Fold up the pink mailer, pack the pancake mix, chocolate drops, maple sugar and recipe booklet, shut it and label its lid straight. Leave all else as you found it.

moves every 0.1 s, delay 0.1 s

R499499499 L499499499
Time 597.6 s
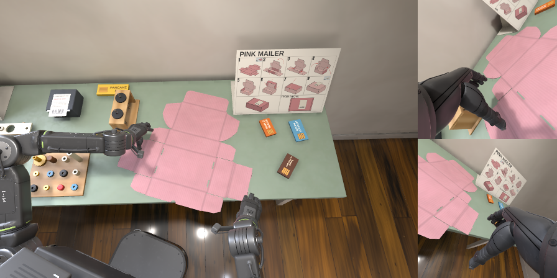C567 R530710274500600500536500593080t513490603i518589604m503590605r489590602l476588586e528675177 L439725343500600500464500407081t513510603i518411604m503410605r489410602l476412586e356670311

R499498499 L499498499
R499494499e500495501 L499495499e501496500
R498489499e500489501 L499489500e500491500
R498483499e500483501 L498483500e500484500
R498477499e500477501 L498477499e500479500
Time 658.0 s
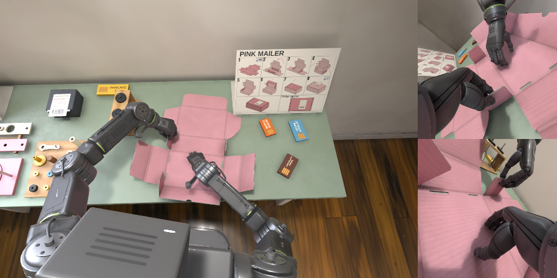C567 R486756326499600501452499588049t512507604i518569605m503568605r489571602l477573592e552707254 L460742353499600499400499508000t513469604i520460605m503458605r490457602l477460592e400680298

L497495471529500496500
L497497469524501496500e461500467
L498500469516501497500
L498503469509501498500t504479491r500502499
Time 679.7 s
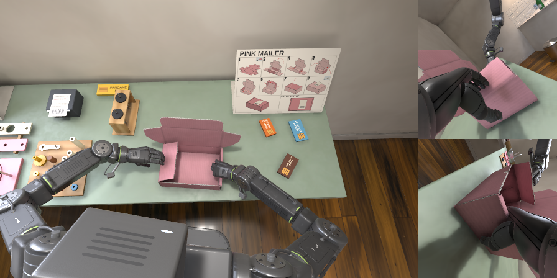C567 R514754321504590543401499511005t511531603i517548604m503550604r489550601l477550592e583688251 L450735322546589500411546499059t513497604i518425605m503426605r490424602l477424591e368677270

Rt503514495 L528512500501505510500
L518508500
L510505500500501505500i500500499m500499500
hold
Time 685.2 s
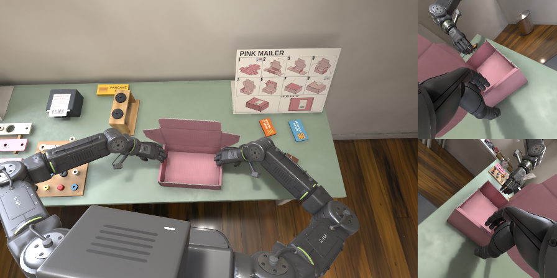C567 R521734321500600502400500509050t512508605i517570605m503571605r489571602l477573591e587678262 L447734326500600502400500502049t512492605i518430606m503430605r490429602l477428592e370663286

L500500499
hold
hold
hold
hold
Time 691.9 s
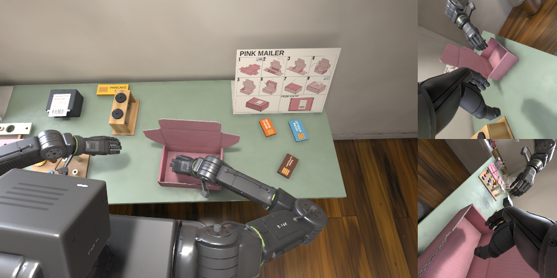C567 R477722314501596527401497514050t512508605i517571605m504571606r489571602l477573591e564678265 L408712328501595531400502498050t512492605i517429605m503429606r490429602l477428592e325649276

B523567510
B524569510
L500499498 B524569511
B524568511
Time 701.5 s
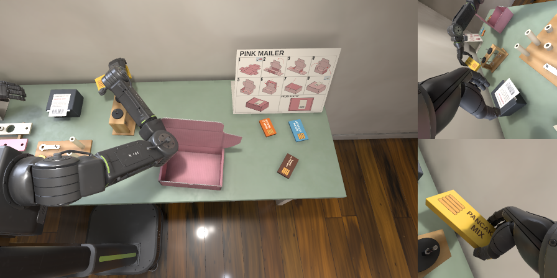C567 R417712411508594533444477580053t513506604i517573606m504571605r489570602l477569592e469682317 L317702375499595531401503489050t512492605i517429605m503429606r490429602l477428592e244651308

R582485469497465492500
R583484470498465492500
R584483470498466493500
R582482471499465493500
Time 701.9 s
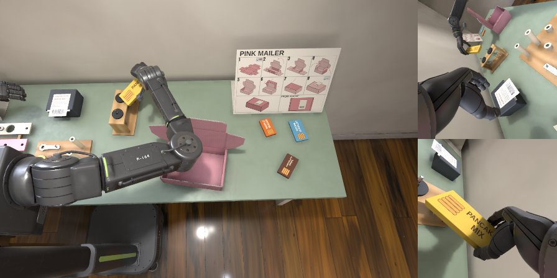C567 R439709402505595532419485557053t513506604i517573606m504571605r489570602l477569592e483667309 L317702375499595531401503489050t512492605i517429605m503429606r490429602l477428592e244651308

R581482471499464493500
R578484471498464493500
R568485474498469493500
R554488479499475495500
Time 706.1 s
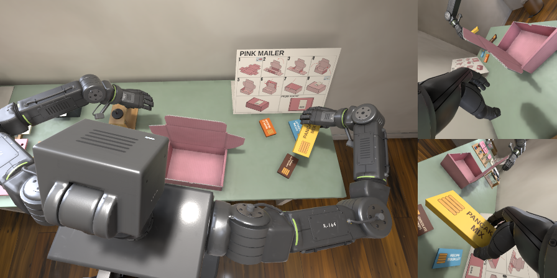C567 R598702349505595530403497525053t513506604i517573606m504571605r489570602l477569592e596656263 L441702366505595531400502509050t512492605i517429605m503429606r490429602l477428592e356651314

hold
hold
hold
Rr501496499
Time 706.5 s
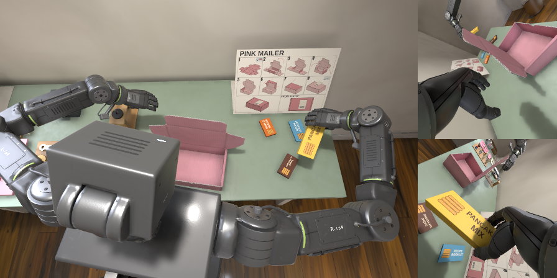C567 R599702349505595530403497525053t513506604i517573606m504571605r489570602l477569592e597656262 L442702366505595530400502509050t512492605i517429605m503429606r490429602l477428592e357651314

hold
hold
R486506492496506504500
R468513485492512507500
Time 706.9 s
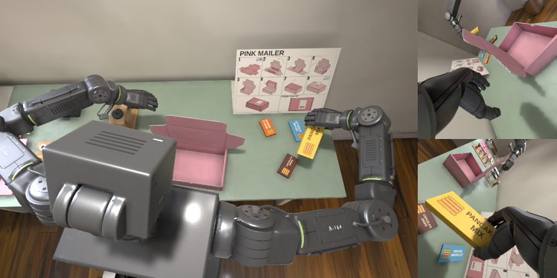C567 R599702348505595530403497526053t512506604i517573606m504571605r490570602l477569592e597656262 L443702366505595530400502509050t512492605i517429605m503429606r490429602l477428592e357651314

R449521476487520512500
R438526470484524514500
R432530466482527517500
R430531465482528517500
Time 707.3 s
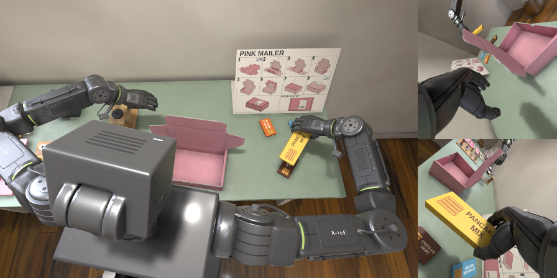C567 R585709342499598517411492545053t512506604i517573606m504571605r490570602l477569592e598654255 L442702366505595530400502509050t512492605i517429605m503429606r490429602l477428592e357651314

R429531463482528516500
R429529462482527513500
R428526458483526509500
R427522455484524504500
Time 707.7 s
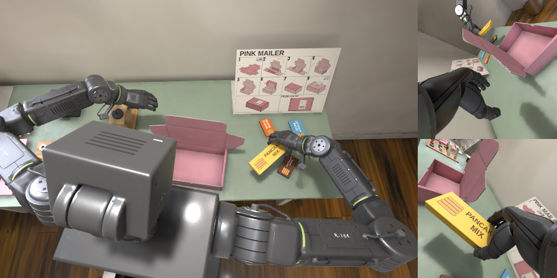C567 R560720329486599498433492574053t512506604i517573606m504571605r490570602l477569592e599648248 L442702366505595530400502509050t512492605i517429605m503429606r490429602l477428592e358651314

R426517453485522499500
R425512454487521496500
R426510463492522494500
R428508475498523493500
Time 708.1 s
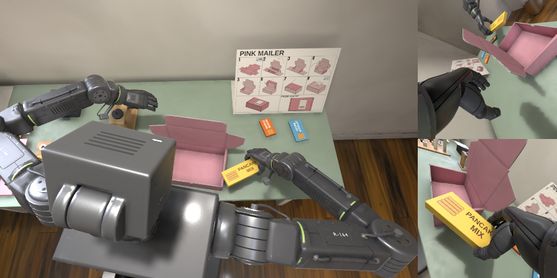C567 R540725315487598486449506586053t512506604i517573606m504571605r490570602l477569592e599649247 L442702366505595530400502509050t512492605i517429605m503429606r490429602l477428592e358651314

R429508492506526494500
R429507507513527495500t500522498m500488498r500496500
R429506520519529496500e431607503
R430506527522529496500e415601502
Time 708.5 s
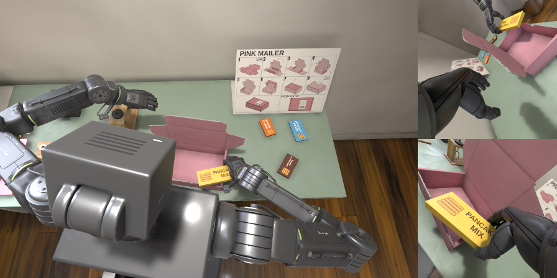C567 R518728312491599494473504596053t512506604i517573606m503571605r490570602l477569592e591672248 L442702366505595530400502509050t512492605i517429605m503429606r490429602l477428592e358651315

R438504526520526497500e413582499
R450503521517520497500e418561491
R468502513511513498500e442537489
hold
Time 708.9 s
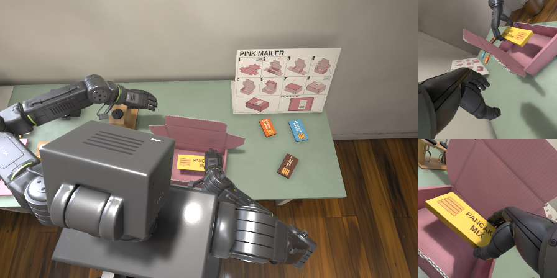C567 R500730321496599516499484599053t513506605i517572606m503570605r489569602l477569592e566700247 L442702366505595530400502509050t512492605i517429605m503429606r490429602l477428592e358651315

hold
hold
hold
R500500499
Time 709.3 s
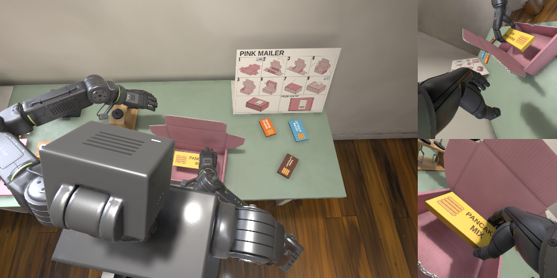C567 R497730322497598519503481598053t513506605i517572606m503570605r489569602l477569592e558704245 L442702366505595530400502509050t512492605i517429605m503429606r490429602l477428592e358651315

R500502499
R500514499496500502500e494503493
R501528500492500504500e492503493
R502540500488500505500
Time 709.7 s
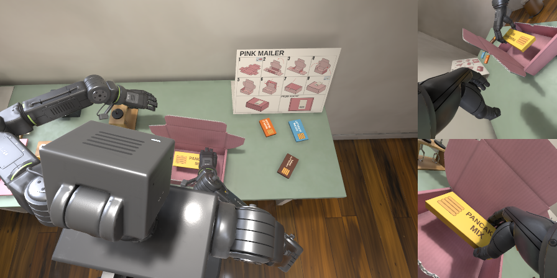C567 R497732323497598518503482598053t513506605i517572606m503570605r489569602l477569592e557705245 L442702366505595530400503509050t512492605i517429605m503429606r490429602l477428592e358651315

R502544501487500505500
R502546500490500504500
R501545500493500503500
R501536499
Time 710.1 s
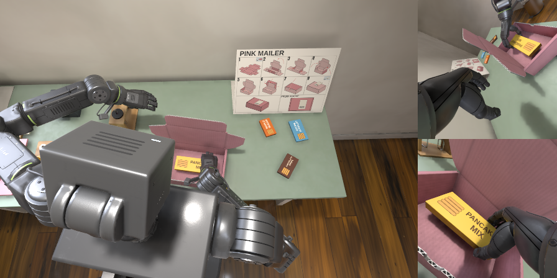C567 R497746323492600505503495600053t513506605i517572606m503570605r489569602l477569592e555705244 L442702366505595530400502509050t512492605i517429605m503429606r490429602l477428592e358651315

R501525499
R501513499
hold
hold
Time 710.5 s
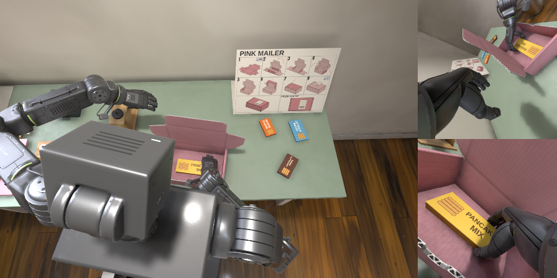C567 R497755323491600503503497600053t513506605i517572606m503570605r489569602l477569592e554706244 L442702366505595530400502509050t512492605i517429605m503429606r490429602l477428592e358651315

R500500499
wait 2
Rt500512499i500497500m500494499r500498500
Rt499500500i500499500m500499500r500499500
Rt500499500i500501500m500501500r500501500l500501500
Rt500499500i500502500m500502500r500502500l500502500
Rt500499500i500503500m500503500r500503500l500503500
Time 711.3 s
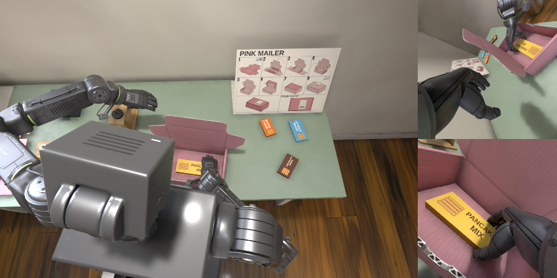C567 R497755323491600503503497600056t513503604i517573606m503571606r489570602l477569592e554706244 L442702366505595530400502509050t512492605i517429605m503429606r490429602l477428592e358651315

Rt500498500i500503500m500503500r500503500l500503500
Rt500493500i500508500m500509500r500511500l500510498
Rt500494500l500510497
Ri500503500
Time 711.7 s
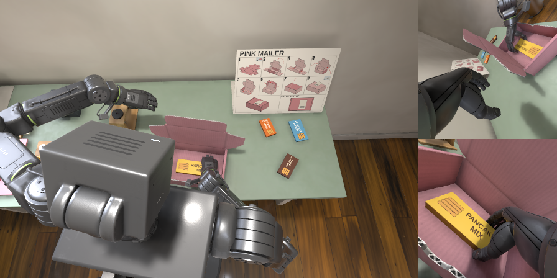C567 R497755323491600503503497600063t513501605i517578606m503576606r489575602l477575591e554706244 L442702366505595530400502509050t512492605i517429605m503429606r490429602l477428592e358651315

hold
hold
R501498499i500500499
R501491499
R501481499
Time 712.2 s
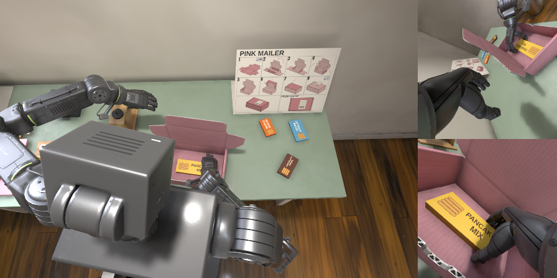C567 R497755323491600503503497600072t513497604i517581606m503582605r489582602l477582589e554706244 L442702366505595530400502509050t512492605i517429605m503429606r490429602l477428592e358651315

R500467498503500499500i500501500
R500452498508500497500e504498499
R506447494507497497500e514493499
R519451489500493499500e531484503
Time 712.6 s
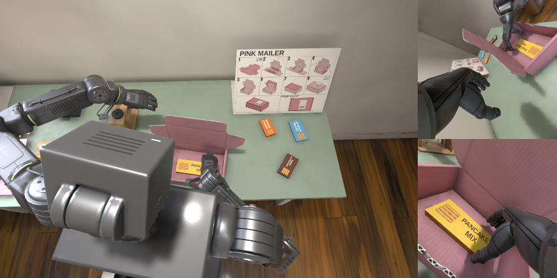C567 R497747323492600506503495600072t513497604i517582605m503582605r489582602l477582589e555706244 L442702366505595530400503509050t512492605i517429605m503429606r490429602l477428592e358651315

R535459484492487501500e551470506
R549465480487483502500e569453508
R560471481487480501500e578436506
R569479484489479499500
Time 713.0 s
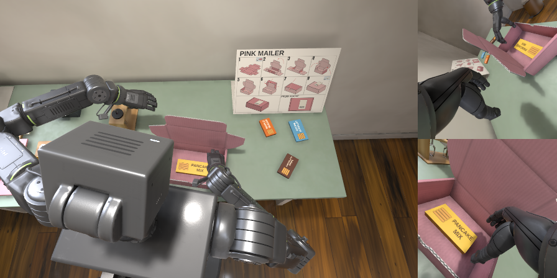C567 R505733319492600502493498600072t513497604i517582605m503582605r489582602l477582589e567698244 L442702366505595530400503509050t512492605i517429605m503429606r490429602l477428592e358651315

R574486489493479497500
R577492493495480497500
R579496495497480496500
R580498496498481496500
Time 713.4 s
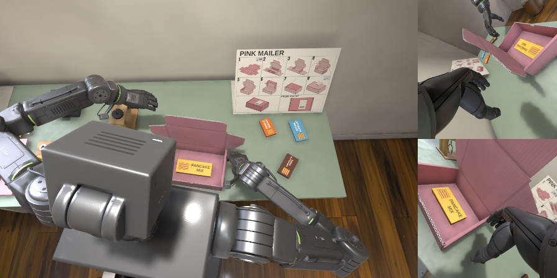C567 R527728314495599490471508595072t513497604i517582605m503582605r489582602l477582589e590673244 L442702366505595530400502509050t512492605i517429605m503429606r490429602l477428592e358651315

R580499498499481496500
R579501500500480496500
R576506505503479497500
R573513511505477498500
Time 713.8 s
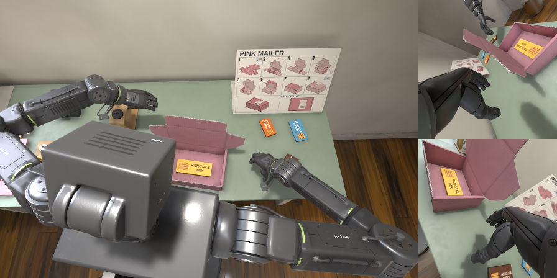C567 R552728313501599488451511586072t513497604i517582605m503582605r489582602l477582589e599646245 L442702366505595530400502509050t512492605i517429605m503429606r490429602l477428592e358651314

R569521519508475500500
R564528527511473502500
R555530528512473504500
R543528525512476504500
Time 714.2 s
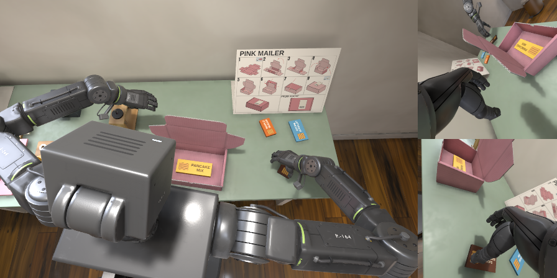C567 R575734319505600494431507572072t513497604i517582605m503582605r489582602l477582589e599647245 L442702366505595530400502509050t512492605i517429605m503429606r490429602l477428592e358651314

R528521517509482503500
R514512509
hold
R500501500501498500500
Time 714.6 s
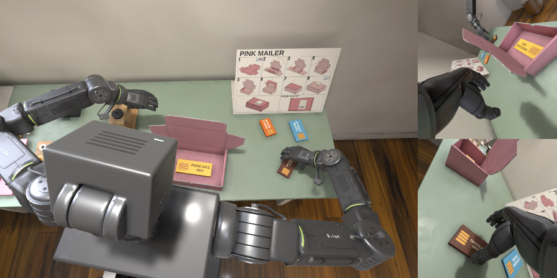C567 R586741326500600505417497555072t513497604i517582605m503582605r489582602l477582589e595663249 L443702366505595530400502509050t512492605i517429605m503429606r490429602l477428592e358651314

hold
hold
hold
hold
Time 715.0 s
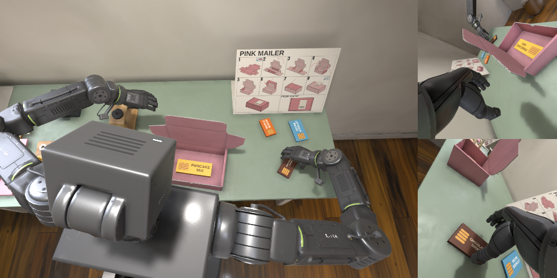C567 R587742326500600506416497554072t513497604i517582605m503582605r489582602l477582589e595664249 L442702366505595530400502509050t512492605i517429605m503429606r490429602l477428592e358651314

R499513501498501501500t500501500r500499500
R499526502495501501500
R499537502495502502500
R499539502496501501500
R499533500
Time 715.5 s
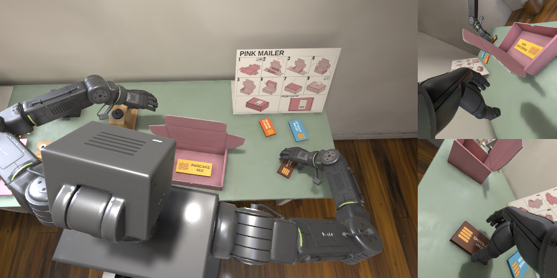C567 R587748327499600503416497555071t513498605i517582605m503582605r489581602l477582589e593670252 L442702366505595530400502509050t512492605i517429605m503429606r490429602l477428592e358651314

R499524499
hold
hold
hold
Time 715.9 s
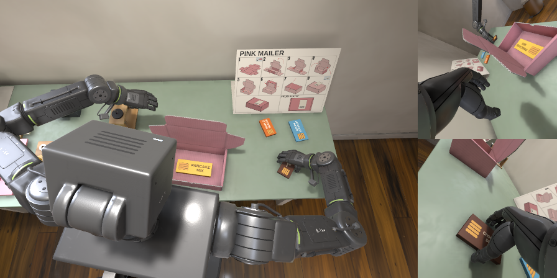C567 R586757327498600501417498555071t513498605i517582605m503582605r489581602l477582589e589676255 L442702366505595530400502509050t512492605i517429605m503429606r490429602l477428592e358651314

hold
R500501499
Rm500499500
Rt500503500i500498500m500497500r500496500l500499501
Rt500509500i500492500m500492500r500491500l500494502
Rt500513500i500489500m500488500r500487500l500490503
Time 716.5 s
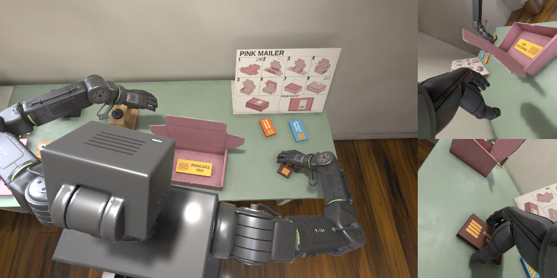C567 R586757327498600501417498555070t513497604i517580605m503581605r489579602l477582589e589676255 L442702366505595530400502509050t512492605i517429605m503429606r490429602l477428592e358651314

Rt500513500i500489500m500488500r500487500l500488502
Rt500513500i500489500m500488500r500489500l499489500
Rt500504500i500494500m500496500r500500501l499496499
Rt500510500i500499500m500501500r500499500
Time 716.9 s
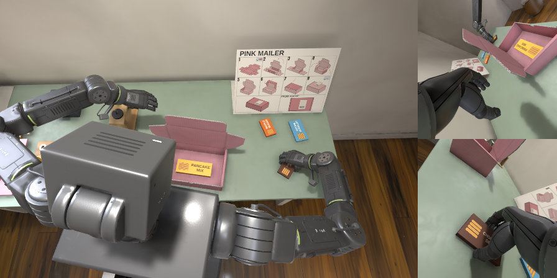C567 R587757327499600501417498555052t513503604i517568606m503568605r489567602l477565592e589676255 L442702366505595530400502509050t512492605i517429605m503429606r490429602l477428592e358651315

Rt501519499i500496499m500500499r501498500
Rt501525498i500493499m500498499
Ri500492499m500496499
R499500499t501525497i500489499m500494499l500498500
R498496499r500496499
R497489498500501501500
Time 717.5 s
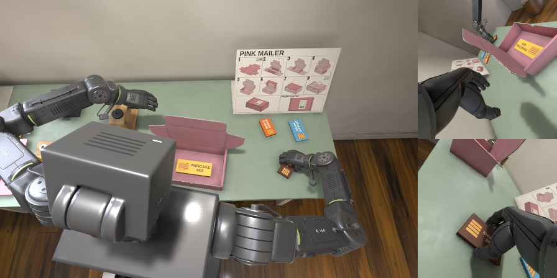C567 R587757327499600501417499555050t513505604i517568605m503568605r490568603l477567592e589676255 L442702366505595530400502509050t512492605i517429605m503429606r490429602l477428592e358651315

R489478493497506499500
R478467486494511498500
R464457479490517497500
R454450473488521497500
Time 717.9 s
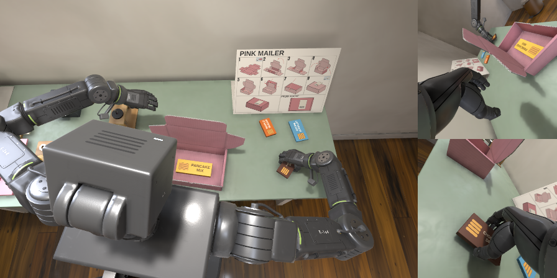C567 R583750325500600497421502561050t513506604i517568605m503568605r489568602l477565592e594667250 L442702366505595530400502509050t512492605i517429605m503429606r490429602l477428592e358651314

R447446471487524497500
R443447472488525498500
R440452477491525501500
R436459482495524504500
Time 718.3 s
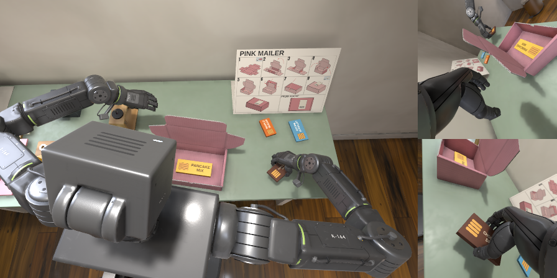C567 R570737317503599485436513576050t513506604i517569605m503568605r489568602l477565592e598651246 L442702366505595530400502509050t512492605i517429605m503429606r490429602l477428592e358651314

R432468489501523508500
R427476496506523512500
R424483501511522514500
R421487505514522516500
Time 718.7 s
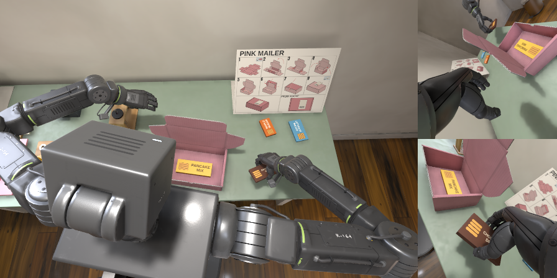C567 R550726313494598483456513589050t513506604i517569605m503568605r489568602l477565592e600644245 L442702366505595530400502509050t512492605i517429605m503429606r490429602l477428592e358651315

R420492508515522513500
R420496510515522510500t499524497
R421503512514523502500e436617491
R422509513511523495500
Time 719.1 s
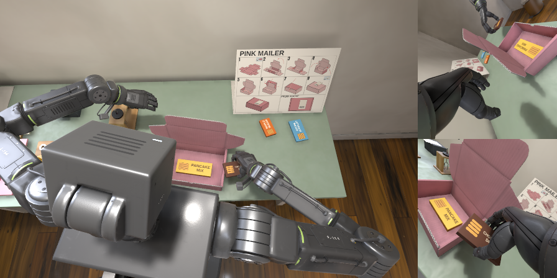C567 R522723316477597503480493598050t513506604i517569605m503569605r489568602l477565592e589674242 L442702366505595530400502509050t512492605i517429605m503429606r490429602l477428592e358651315

R421517514508524487500
R422522514505524482500e366597503
R430522512503521482500e367570496
R443518508501516484500e383542490
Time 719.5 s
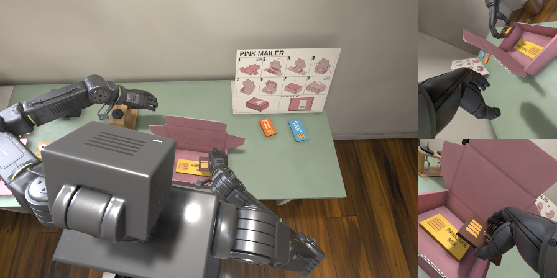C567 R502728321489598515501485599050t513506604i517569605m503569605r489568602l477565592e564700243 L442702366505595530400502509050t512492605i517429605m503429606r490429602l477428592e358651315

R463511504500510489500e421520490
hold
R494503499
hold
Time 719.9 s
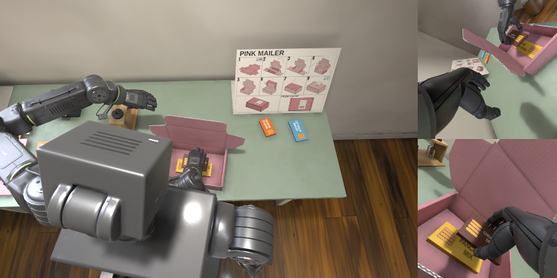C567 R487732323505599516514483598050t513506604i517569605m503569605r489568602l477565592e535711240 L442702366505595530400503509050t512492605i517429605m503429606r490429602l477428592e358651315

hold
hold
hold
hold
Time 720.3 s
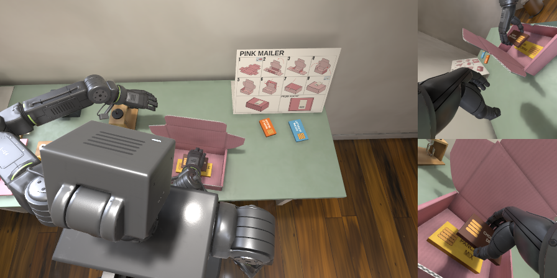C567 R487733323505599516514483598050t513506604i517569605m503569605r489568602l477565592e533711240 L442702366505595530400502509050t512492605i517429605m503429606r490429602l477428592e358651315

R501500498
R502501498
hold
hold
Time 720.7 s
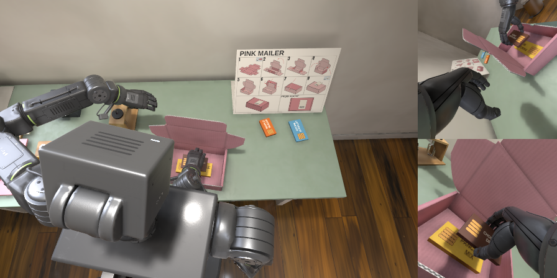C567 R487733323505599516514483598050t513506604i517569605m503569605r489568602l477565592e533711240 L442702366505595530400503509050t512492605i517429605m503429606r490429602l477428592e358651315

hold
R501499499
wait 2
R501515500494500502500e490501496
R501532500488500504500e486501496
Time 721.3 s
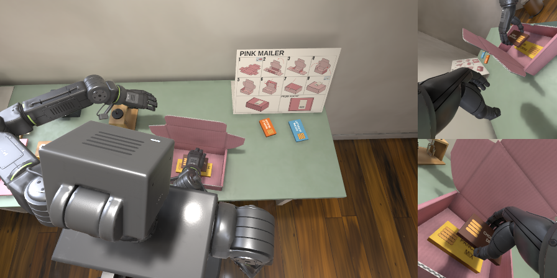C567 R487733323505599516513483598050t513506604i517569605m503569605r489568602l477565592e534711240 L442702366505595530400503509050t512492605i517429605m503429606r490429602l477428592e358651315

R502546500487500505500
R501548500490500504500
R502539499494500503500e503500503
R501527499e506500505
